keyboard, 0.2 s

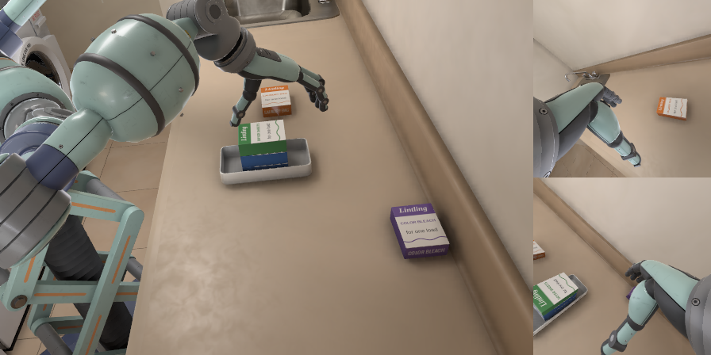R -23 408 620, -2 100 6, 94 0 34, 96, tips 15 -25 115, 21 117 118, 4 118 118, -13 118 115. L -187 403 1042, 0 100 0, -67 0 -74, 96, tips 15 12 123, 21 -106 124, 4 -106 125, -13 -107 122. Camera 650, -7 66 75, 100 10 0

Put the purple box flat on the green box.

R> d22 f8 s7 i1 e8 index 0 2 -2 middle 0 1 -1
